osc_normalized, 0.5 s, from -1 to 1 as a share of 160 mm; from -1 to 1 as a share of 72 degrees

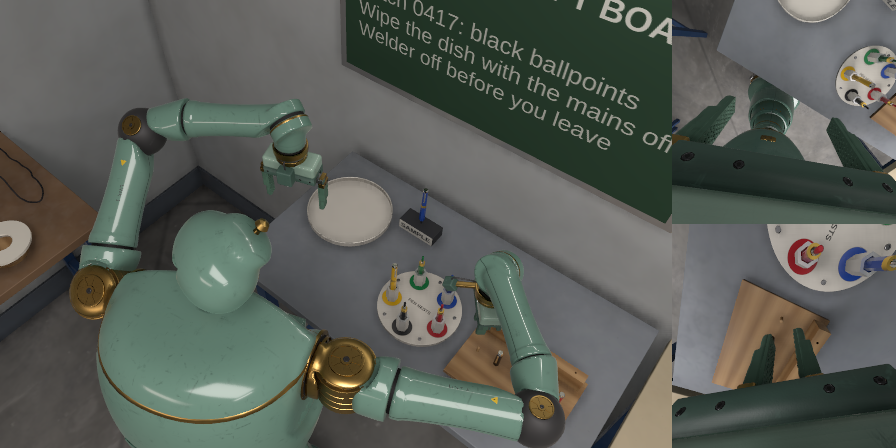R 372 -441 983, 0 1 -100, 95 32 0, 24. L 412 -1 1201, 0 0 -100, 0 -100 0, 110. Base. Camera -318 -401 2166, 56 24 -79, 36 -93 -3

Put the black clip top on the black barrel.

[-0.099, -0.332, -0.197, -0.006, -0.003, 0.613, 0.57, 0.000, 0.000, 0.000, 0.000, 0.000, 0.000, -1.00, 0.000, 0.000, 0.000]
